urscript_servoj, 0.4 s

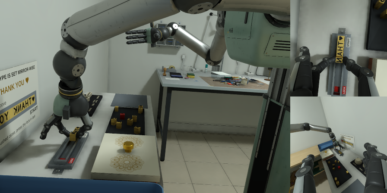R joints -15 48 40 120 -64 36 150, 454 -292 1124, 47 88 -7, 87 -47 -12, 126, tips 0 -75 145, 23 74 147, 0 74 147, -23 74 147. L joints 89 32 -112 70 -52 19 132, 652 176 844, 7 -33 -94, -100 0 -8, 13, tips 0 18 144, 23 -84 143, 0 -13 146, -23 -78 145. Torso joints 739. Base. Camera 474 819 1152, -5 -96 -27, -100 3 7
servoj([-0.2694, 0.8310, 0.6897, 2.0949, -1.1132, 0.6312, 2.6235]) # right
rq_move(0) # right
set_thumb([0.000, -0.075, 0.145]) # right
set_index([0.023, 0.074, 0.147]) # right
set_middle([0.000, 0.074, 0.147]) # right
set_ring([-0.023, 0.074, 0.147]) # right
servoj([1.5537, 0.5585, -1.9533, 1.2230, -0.9047, 0.3236, 2.3111]) # left
rq_move(228) # left
set_thumb([0.000, 0.018, 0.144]) # left
set_index([0.023, -0.084, 0.143]) # left
set_middle([0.000, -0.013, 0.146]) # left
set_ring([-0.023, -0.078, 0.145]) # left
set_torso([0.739])
set_base([0.000, 0.000, 0.0000])

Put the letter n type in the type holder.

servoj([-0.2678, 0.8318, 0.6904, 2.0952, -1.1133, 0.6314, 2.6263]) # right
servoj([1.5663, 0.5464, -2.0011, 1.2245, -0.8622, 0.3391, 2.3365]) # left
rq_move(255) # left
set_thumb([0.000, 0.010, 0.141]) # left
set_index([0.023, -0.089, 0.140]) # left
set_middle([0.000, -0.001, 0.141]) # left
set_torso([0.738])
set_base([0.000, 0.000, -0.0001])
